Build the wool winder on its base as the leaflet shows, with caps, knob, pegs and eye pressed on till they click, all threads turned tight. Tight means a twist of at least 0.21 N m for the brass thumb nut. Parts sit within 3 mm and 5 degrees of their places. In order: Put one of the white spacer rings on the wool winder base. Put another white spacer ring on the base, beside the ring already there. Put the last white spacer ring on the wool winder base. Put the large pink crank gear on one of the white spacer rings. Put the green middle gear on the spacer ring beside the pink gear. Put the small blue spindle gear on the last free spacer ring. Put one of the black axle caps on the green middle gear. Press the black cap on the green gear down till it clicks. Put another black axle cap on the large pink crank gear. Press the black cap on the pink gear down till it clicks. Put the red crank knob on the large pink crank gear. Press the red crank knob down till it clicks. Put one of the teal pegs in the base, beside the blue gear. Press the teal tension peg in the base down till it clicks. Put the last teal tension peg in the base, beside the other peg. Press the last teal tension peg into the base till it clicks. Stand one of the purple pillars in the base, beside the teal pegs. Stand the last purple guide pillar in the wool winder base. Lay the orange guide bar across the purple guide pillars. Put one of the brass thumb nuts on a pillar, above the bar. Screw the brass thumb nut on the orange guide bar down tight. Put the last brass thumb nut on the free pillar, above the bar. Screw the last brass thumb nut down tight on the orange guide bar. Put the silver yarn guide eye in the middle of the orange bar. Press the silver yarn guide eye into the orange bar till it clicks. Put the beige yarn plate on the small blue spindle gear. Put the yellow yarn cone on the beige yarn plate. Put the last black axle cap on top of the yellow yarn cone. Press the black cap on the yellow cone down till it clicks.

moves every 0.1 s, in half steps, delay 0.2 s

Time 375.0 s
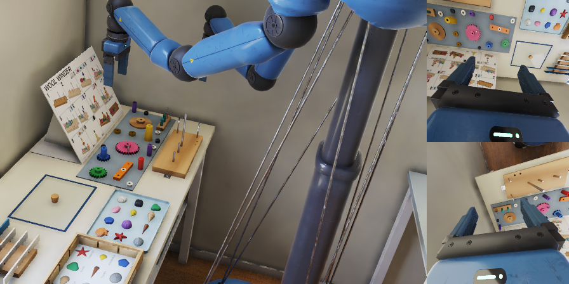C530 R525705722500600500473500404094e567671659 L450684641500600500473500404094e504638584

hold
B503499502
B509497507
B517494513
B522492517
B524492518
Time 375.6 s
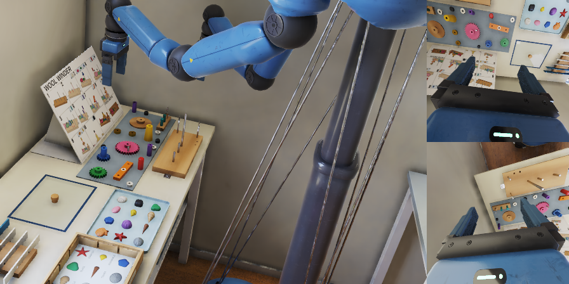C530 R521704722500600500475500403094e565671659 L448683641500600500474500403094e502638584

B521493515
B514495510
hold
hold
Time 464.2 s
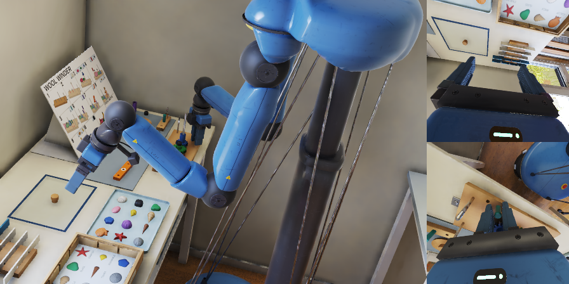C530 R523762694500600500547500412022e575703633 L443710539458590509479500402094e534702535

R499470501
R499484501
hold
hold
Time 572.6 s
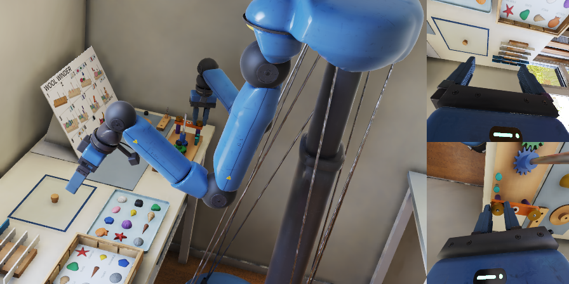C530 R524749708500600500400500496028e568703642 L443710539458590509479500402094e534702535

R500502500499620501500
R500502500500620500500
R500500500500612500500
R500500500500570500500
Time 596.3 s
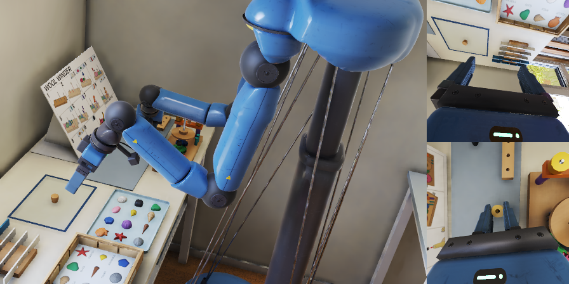C530 R478755700502585553600500496026e553702645 L443710539458590509479500402094e534702535

R545418484500492500500
R548420484500492500500
R550424484501492499500
R552424482501490499500
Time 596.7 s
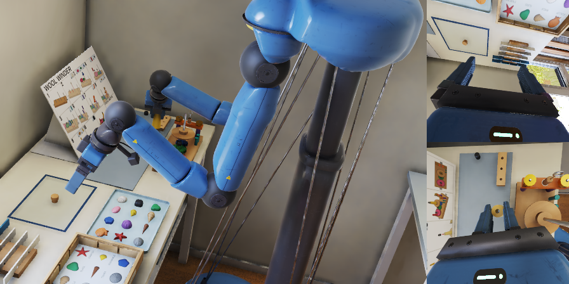C530 R486736697498585553600501502026e563703643 L443710539458590509479500402094e534702535

R553424481500490500500
R556428481500492500500
R563436479500492497500
R563450479500494497500
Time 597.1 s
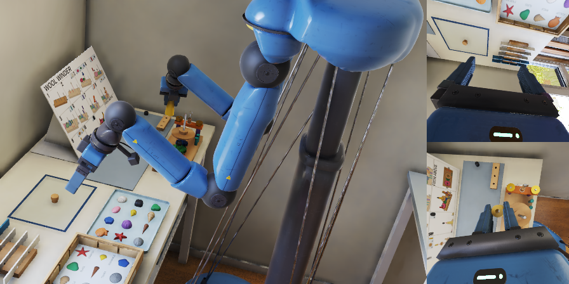C530 R496722693495585553600501509026e570703641 L443710539458590509479500402094e534702535

R546490486500496500500
R524526492
R508526497
R503510500
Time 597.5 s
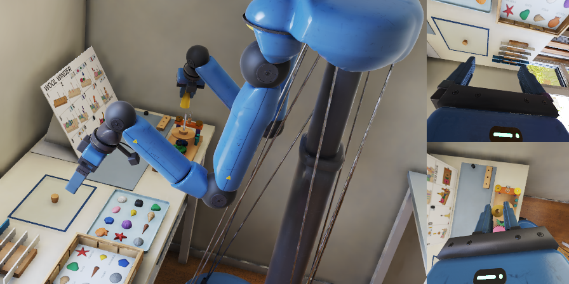C530 R509712689492585553599500514026e579703638 L443710539458590509479500402094e534702535

hold
hold
R500504500
R500510500
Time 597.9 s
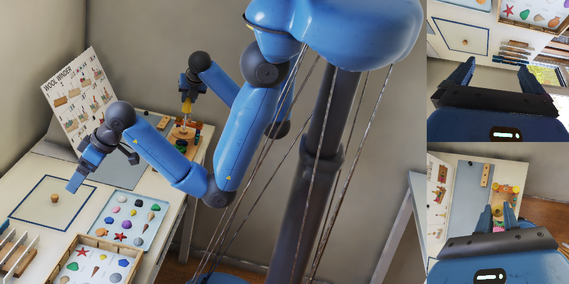C530 R510716689492585553599500514026e582702637 L443710539458590509479500402094e534702535

R500514500
R499514499
R499518499
R500528500
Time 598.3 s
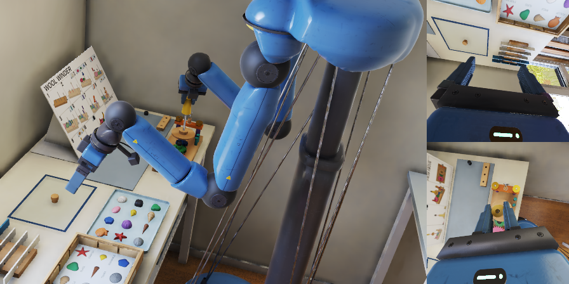C530 R510718689493585553599500514026e583702636 L443710539458590509479500402094e534702535

R500540500
R501550499
R501552499
R500548500500498500500
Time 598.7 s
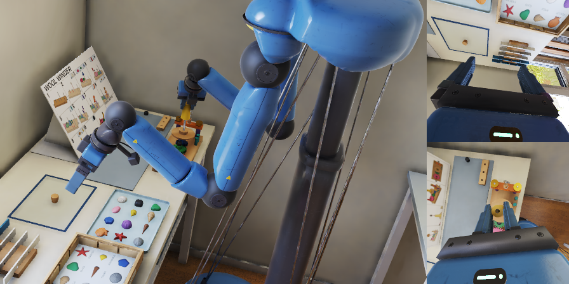C530 R510724689493585553599500514026e586701635 L443710539458590509479500402094e534702535

R500536500
R500522500
R500510500
hold
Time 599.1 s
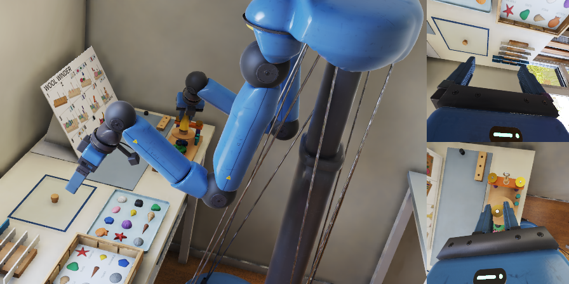C530 R510735689492585553599500514026e589701634 L443710539458590509479500402094e534702535

hold
R501500499500500500510
R501500499500500500509
hold
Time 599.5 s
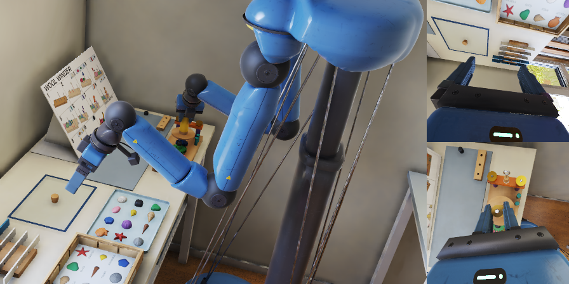C530 R510736689492585553599500514026e589701634 L443710539458590509479500402094e534702535

hold
R500494500
R500472500
R499448501
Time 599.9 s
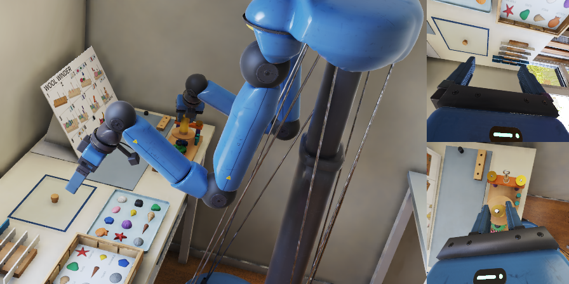C530 R510736689492585553599500514035e589701634 L443710539458590509479500402094e534702535

R499436501500502500500
R496442507499506499500
R481476535493520499500
R465512561487538499497
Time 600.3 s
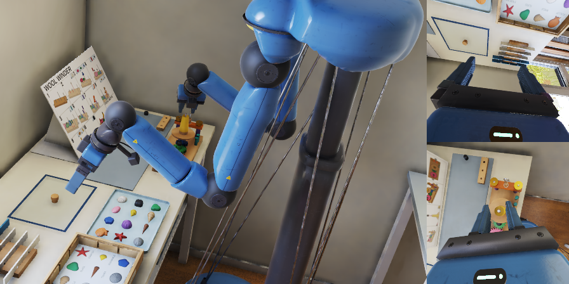C530 R510725689493585553599500513035e587701635 L443710539458590509479500402094e534702535

R460532569482554502500
R460538567479564502500
R463538561478568507500
R465534552479568511500
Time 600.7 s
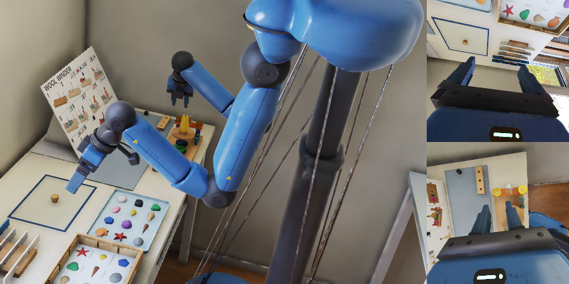C530 R502728701508590542598500481032e568703641 L443710539458590509479500402094e534702535

R468530546481566512500
R469530545484568515500
R466530545485568519500
R463530545487568520497
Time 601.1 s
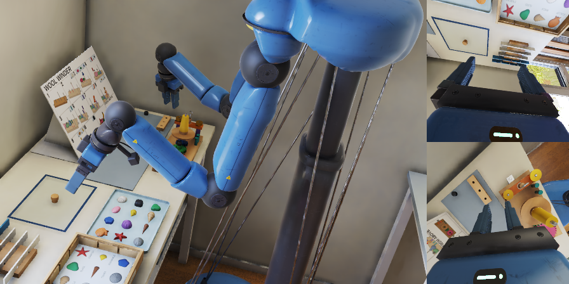C530 R495735713518596520576500434032e549700655 L443710539458590509479500402094e534702535

R464530548489568520500
R464530548491568522500
R462532550494568524500
R460532552499568524500
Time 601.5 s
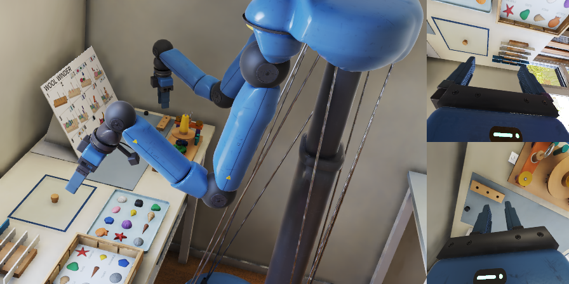C530 R487743724509600503532500405029e540695666 L443710539458590509479500402094e534702535

R457536558502568524500
R453540565505566524500
R453544571507562522500
R456546568508554518500
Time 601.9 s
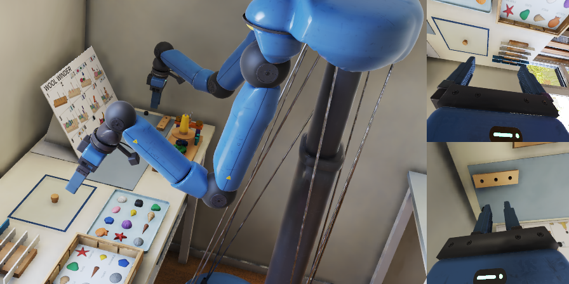C530 R478751736492600501481500402029e537690675 L443710539458590509479500402094e534702535

R468544549508536512500
R481538529506518508500
R492522512
R497506503503502500500
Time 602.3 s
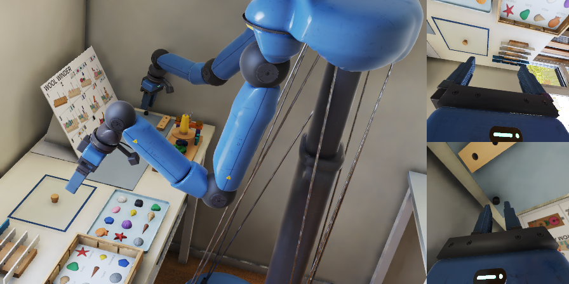C530 R470761748483598510449500414029e531683684 L443710539458590509479500402094e534702535

hold
hold
R500510500
R500522500
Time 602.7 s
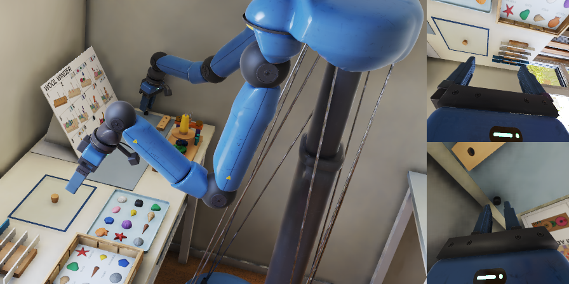C530 R469762749483598511447500415029e529681685 L443710539458590509479500402094e534702535

R500520500
R500514500
R501508499
hold
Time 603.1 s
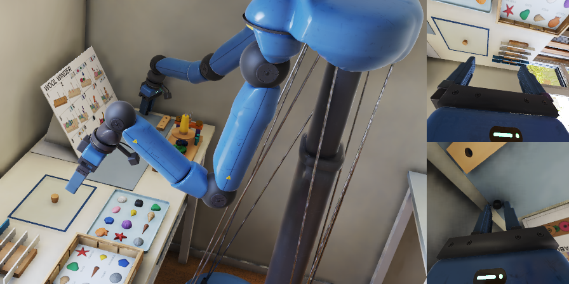C530 R469767749483598511447500415029e528680687 L443710539458590509479500402094e534702535

hold
R500500500500500500471
R500500500
hold
hold
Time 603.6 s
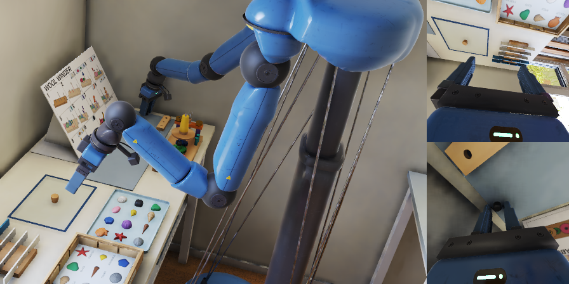C530 R469767749483598511447501415029e528680687 L443710539458590509479500402094e534702535

hold
hold
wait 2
R508474488
R516448474
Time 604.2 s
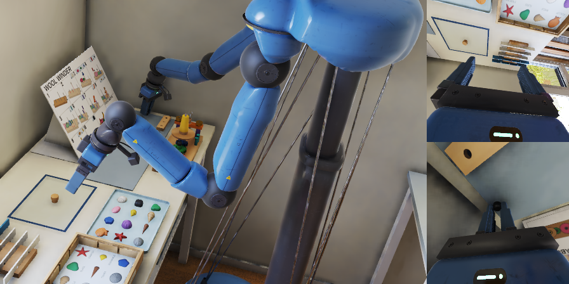C530 R469767749483598511447501415017e528680687 L443710539458590509479500402094e534702535

R529444454
R539446441
R545448430
R549448423
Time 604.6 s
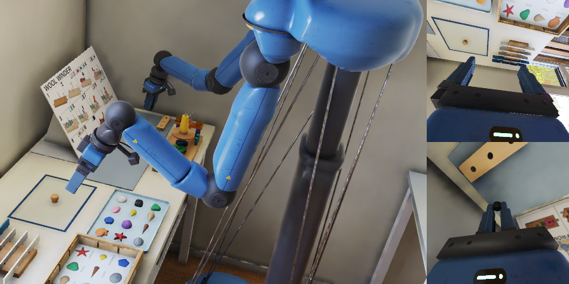C530 R473757742483598512447501415017e535688678 L443710539458591509479500402094e534702535

R552448420
R554446419
R554448419
R554450419
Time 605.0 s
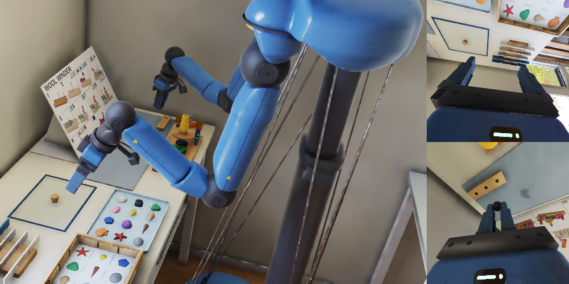C530 R484745726482598512447501415017e548698663 L443710539458591509479500402094e534702535

R554450419
R553450416
R553452416
R555454417
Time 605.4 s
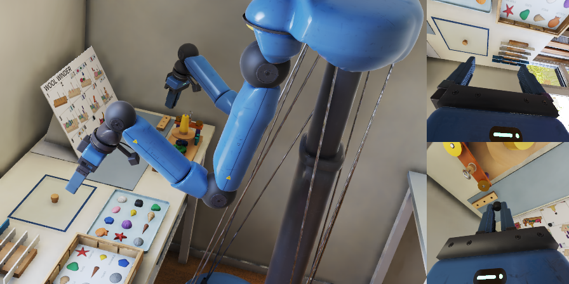C530 R496734708482598512447501415017e559702650 L443710539458590509479500402094e534702535

R548466425
R537486442
R524498465
R509502487
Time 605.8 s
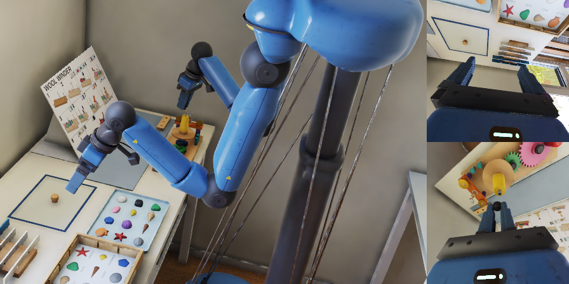C530 R506725691482598512447501415017e570703639 L443710539458590509479500402094e534702535

hold
hold
hold
R501504499
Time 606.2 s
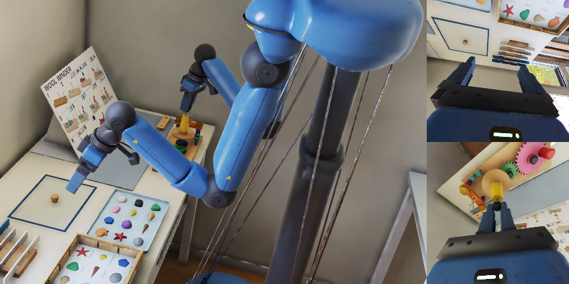C530 R509726688483598511447501415017e574703636 L443710539458590509479500402094e534702535

R501510499
R500514500
R500514500
R500514500
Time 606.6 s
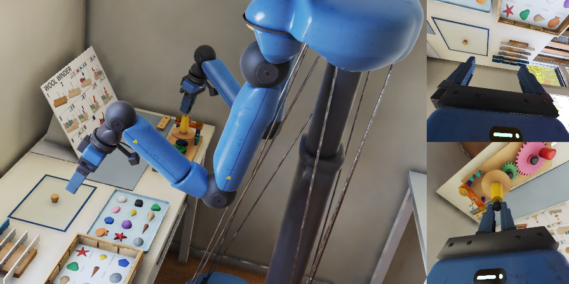C530 R509727688483598511447501415017e575703636 L443710539458590509479500402094e534702535

R500514500
R500508500
hold
hold
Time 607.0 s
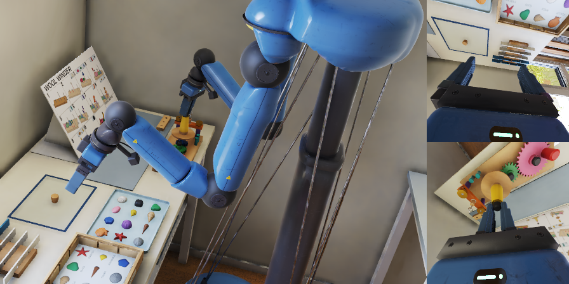C530 R508730688483598512447501415017e576703635 L443710539458590509479500402094e534702535

R500504500499500501510
hold
hold
hold
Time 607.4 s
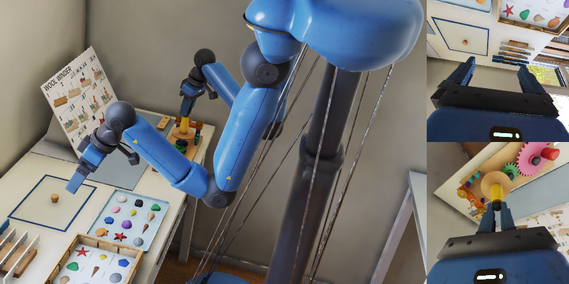C530 R509730688482598511447500415017e576703635 L443710539458590509479500402094e534702535

R500498500
R500486500
R500474500
R496476502
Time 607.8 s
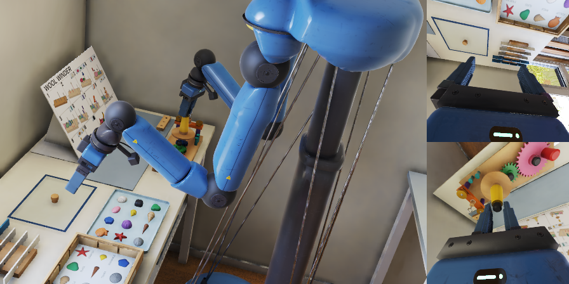C530 R509730688482598511447500415027e576703634 L443710539458590509479500402094e534702535

R493484505
R494494503
hold
hold
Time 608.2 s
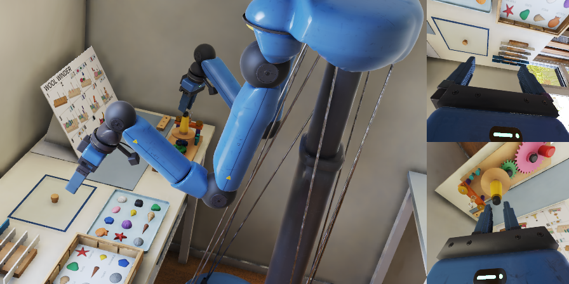C530 R507726689482598511447500415027e574703637 L443710539458590509479500402094e534702535

R500498500500500500473
hold
hold
hold
hold
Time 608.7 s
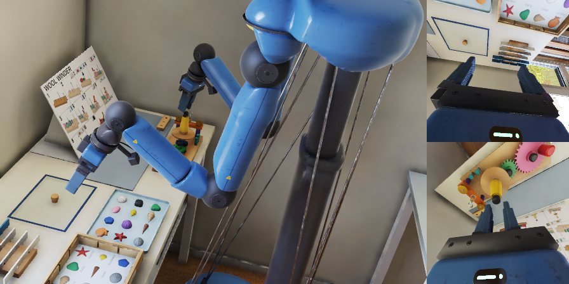C530 R507726689482598511447500415018e573703637 L443710539458590509479500402094e534702535

hold
hold
R500506500
R500512500
R500514500
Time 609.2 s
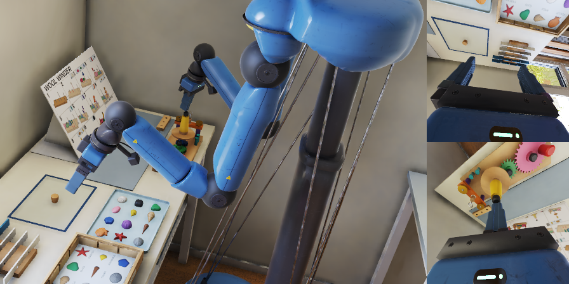C530 R507726689482598511447500415000e573703637 L443710539458590509479500402094e534702535

R500516500
R499524501
R499532501
R497532503
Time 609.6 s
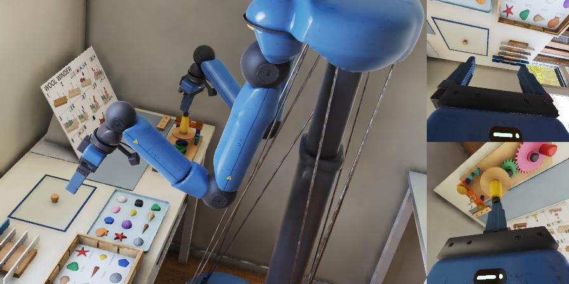C530 R507727689482598512447500415000e574703636 L443710539458590509479500402094e534702535

R499532501
hold
hold
R500514500
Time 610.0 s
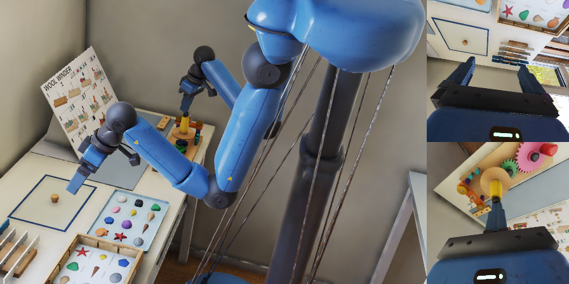C530 R507727689481598512447500415000e574703636 L444710539458590509479500402094e534702535

R501496501499500499516
R503474514501500501500
R505454532505500507540
R509454558509500517540
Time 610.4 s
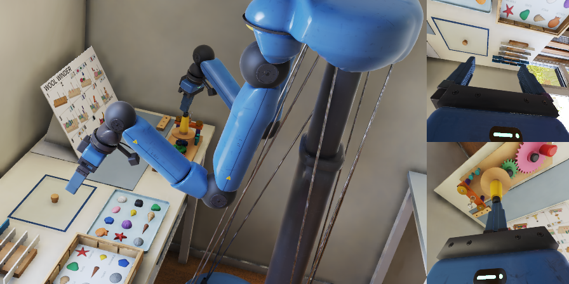C530 R507726690482598511447500415000e574703637 L443711539458591509479500402094e534703535

R513460583514500524540
R515468596517500526540
R514476597518500525540
R511492579513500518533
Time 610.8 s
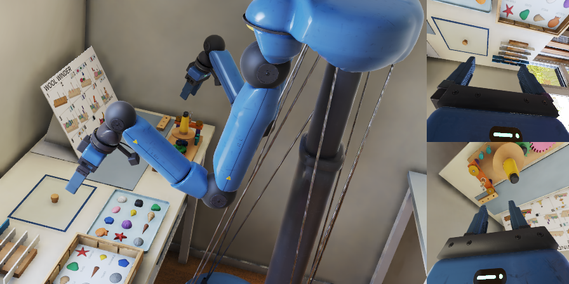C530 R509717704469593519447499415054e570703639 L443710539458590509479500402094e534702535

R509504555509500511500
R504504528505500507500
hold
hold
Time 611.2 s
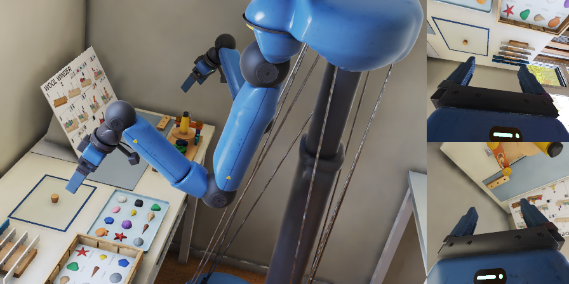C530 R512716719458587526447500415094e568703641 L443710539458590509479500402094e534702535

hold
hold
hold
hold
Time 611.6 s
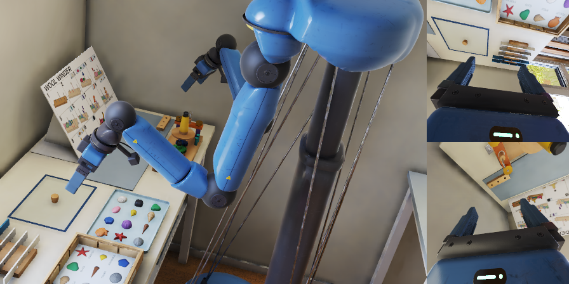C530 R512716719457586526447500415094e568703641 L443710539458590509479500402094e534702535

hold
hold
hold
hold
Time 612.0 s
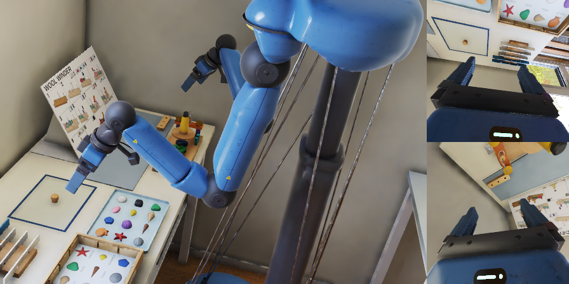C530 R512716719457586526447500415094e568703641 L443710539458590509479500402094e534702535

hold
hold
hold
hold
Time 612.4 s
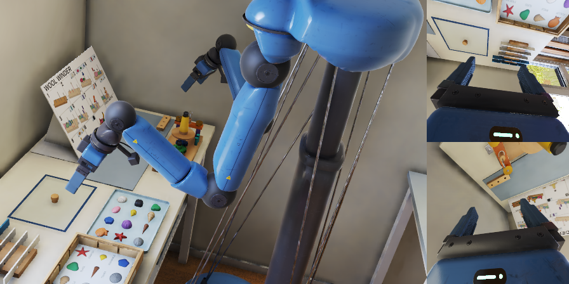C530 R512716719457586526447500415094e568703641 L443710539458590509479500402094e534702535

done
